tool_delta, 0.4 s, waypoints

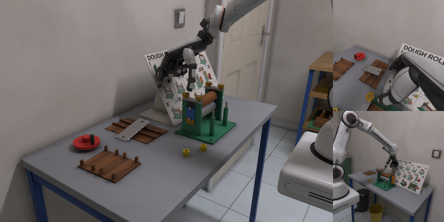R 31 322 1055, -17 91 -38, -87 5 50, 70, tips 21 4 177, 21 128 178, 9 62 105, -14 57 93, -30 56 84. Base. Camera 496, 0 38 93, 100 -1 0

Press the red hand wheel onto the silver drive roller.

R612580581491451482499t501500500i500500500m500500500r500500500l500500500 B500500500
